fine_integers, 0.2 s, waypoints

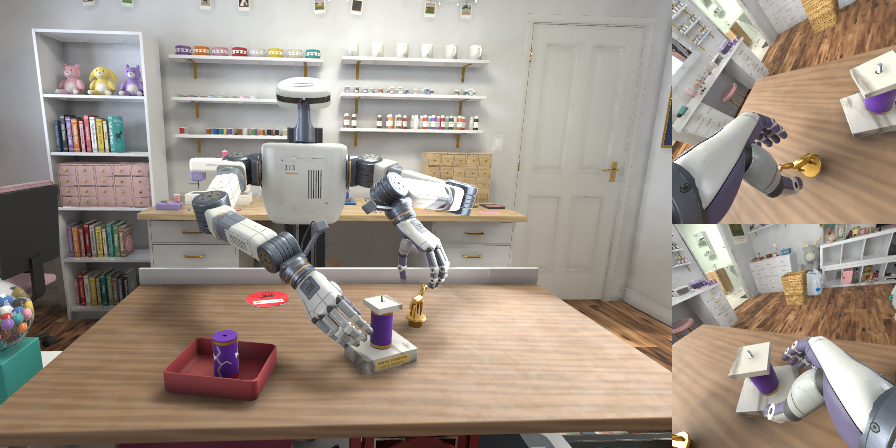R 740 122 80, -8 74 -66, 99 11 1, 74, tips 15 2 125, 21 91 126, 4 91 125, -13 92 122, -28 93 108. L 596 275 119, 0 0 -100, -72 -70 0, 64, tips 15 -7 124, 21 -86 126, 4 -87 126, -12 -87 122, -28 -89 109. Base. Camera 1500 23 439, -98 6 -21, 6 100 2
73981,12157,8002,-16146,-17990,-7319,7410,1519,206,12458,2087,9094,12591,354,9137,12538,-1304,9186,12165,-2750,9348,10762,59568,27530,11899,-28918,12180,48,6433,1501,-703,12438,2119,-8619,12573,397,-8652,12552,-1228,-8696,12183,-2803,-8864,10927,0,0,0

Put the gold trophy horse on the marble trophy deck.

73948,12183,8045,-16146,-17995,-7320,7374,1526,204,12459,2083,9115,12589,358,9158,12539,-1300,9207,12164,-2731,9297,10724,59567,27531,10599,-28909,12193,56,5902,1501,-1203,12438,2119,-8219,12573,397,-8152,12552,-1228,-8196,12183,-2703,-8364,10927,1,25,-1
